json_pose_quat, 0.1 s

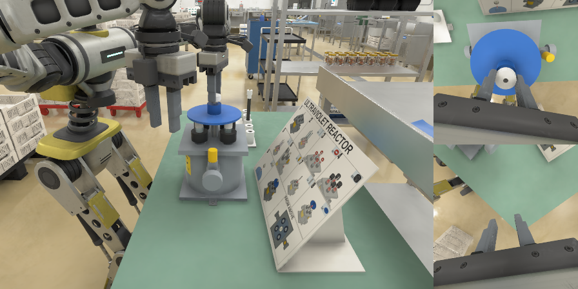R 421 -309 331, 0 0 -100, 97 -25 0, 32. L 416 0 289, 0 0 -100, -1 -100 0, 35. Base. Camera 641 -725 523, -26 85 -45, 96 29 1
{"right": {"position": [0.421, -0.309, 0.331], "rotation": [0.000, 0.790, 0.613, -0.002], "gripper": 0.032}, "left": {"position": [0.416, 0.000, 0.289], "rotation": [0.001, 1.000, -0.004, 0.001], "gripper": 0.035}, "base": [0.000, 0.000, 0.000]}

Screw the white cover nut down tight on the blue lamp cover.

{"left": {"position": [0.416, 0.000, 0.288], "rotation": [0.001, 0.968, -0.250, 0.000], "gripper": 0.000}}
